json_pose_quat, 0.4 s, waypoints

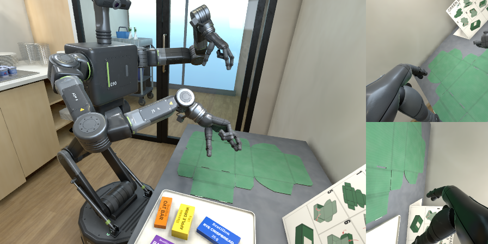R 636 -103 171, 57 -46 -68, 61 79 -2, 96, tips 15 -12 123, 23 106 124, 6 106 125, -10 40 66, -21 39 60. L 472 202 397, 0 0 -100, -100 0 0, 96, tips 15 12 123, 23 -106 124, 6 -106 125, -10 -40 66, -22 -39 60. Base. Camera 772 -702 557, -40 81 -43, 88 47 5
{"right": {"position": [0.636, -0.103, 0.171], "rotation": [0.376, 0.291, 0.869, -0.138], "gripper": 0.096, "thumb": [0.015, -0.012, 0.123], "index": [0.023, 0.106, 0.124], "middle": [0.006, 0.106, 0.125], "ring": [-0.010, 0.040, 0.066], "little": [-0.021, 0.039, 0.060]}, "left": {"position": [0.472, 0.202, 0.397], "rotation": [0.001, 0.707, -0.707, 0.000], "gripper": 0.096, "thumb": [0.015, 0.012, 0.123], "index": [0.023, -0.106, 0.124], "middle": [0.006, -0.106, 0.125], "ring": [-0.010, -0.040, 0.066], "little": [-0.022, -0.039, 0.060]}, "base": [0.000, 0.000, 0.000]}

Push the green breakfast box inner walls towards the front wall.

{"right": {"position": [0.621, -0.106, 0.143], "rotation": [0.144, 0.444, 0.880, -0.087]}, "left": {"rotation": [0.001, 0.707, -0.707, -0.001], "little": [-0.021, -0.039, 0.059]}}
